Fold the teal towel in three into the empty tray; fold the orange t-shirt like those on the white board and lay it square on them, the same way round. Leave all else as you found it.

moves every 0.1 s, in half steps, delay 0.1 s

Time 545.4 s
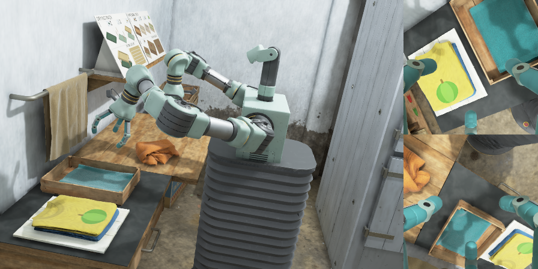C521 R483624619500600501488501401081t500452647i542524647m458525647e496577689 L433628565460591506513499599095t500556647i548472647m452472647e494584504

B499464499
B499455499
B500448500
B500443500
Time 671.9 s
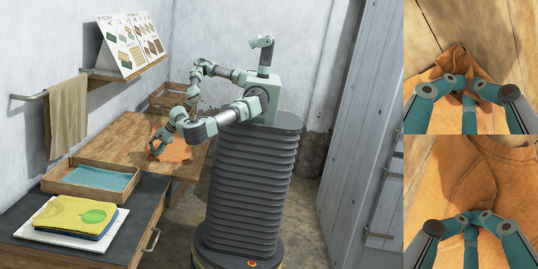C521 R480690762456590503590544503000t500495647i505504648m490506647e516604822 L463692682453588507412453497002t500505647i510493646m492493647e511633611

L503496500
hold
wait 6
R497490500 L499494501499500499500
R492484500 L496490501
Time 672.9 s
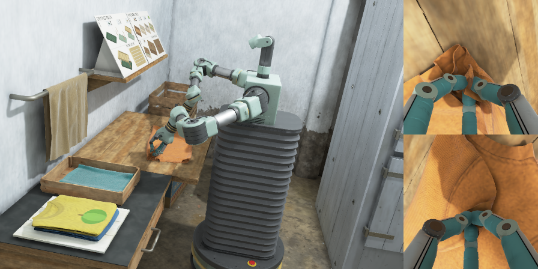C521 R481690762456590503590544503000t500495647i505504648m490506647e516604822 L463692682452588507412453497002t500505647i510493646m492493647e511633611

R486476499 L493486501499500496500
R483472499e499478493 L493486501
R480468499 L490484501500500494500
R476466500 L490484501500500494500
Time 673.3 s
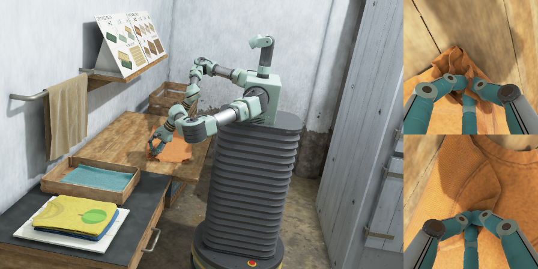C521 R478687762456590503590543503000t500495647i505504648m490506647e516602822 L462690682454589506411454497002t500505647i510493646m492493647e510632612

R474466502 L487484501499500493500
R472464502 L487486501499500493500
R469464501 L484486501499500493500
R465464500 L483486502499500493500
